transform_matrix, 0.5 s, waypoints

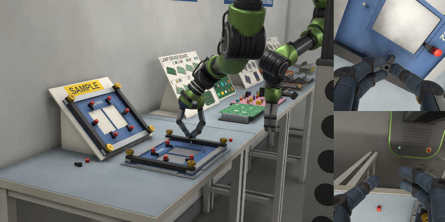R 122 -228 81, 0 0 -100, -17 98 0, 30, tips 0 -24 146, 12 23 147, -12 23 147. L 367 -90 52, 0 0 -100, 90 44 0, 4, tips 0 10 146, 12 -13 147, -12 -10 146. Base. Camera -228 1308 468, 43 -88 -22, -89 -45 3
right matrix: -0.985 -0.174 -0.002 0.122 -0.174 0.985 0.001 -0.228 0.002 0.001 -1.000 0.081; gripper: 0.030; thumb: 0.000 -0.024 0.146; index: 0.012 0.023 0.147; middle: -0.012 0.023 0.147
left matrix: -0.439 0.899 -0.002 0.367 0.899 0.439 -0.001 -0.090 0.000 -0.003 -1.000 0.052; gripper: 0.004; thumb: 0.000 0.010 0.146; index: 0.012 -0.013 0.147; middle: -0.012 -0.010 0.146
base: 0.000 0.000 0.000

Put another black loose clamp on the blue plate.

right matrix: -0.985 -0.174 -0.002 0.122 -0.174 0.985 0.000 -0.227 0.002 0.001 -1.000 0.082; thumb: 0.000 -0.023 0.146; index: 0.012 0.022 0.147
left matrix: -0.466 0.885 -0.003 0.364 0.885 0.466 0.000 -0.078 0.001 -0.003 -1.000 0.048; gripper: 0.000; thumb: 0.000 0.006 0.144; index: 0.012 -0.008 0.145; middle: -0.012 -0.007 0.145
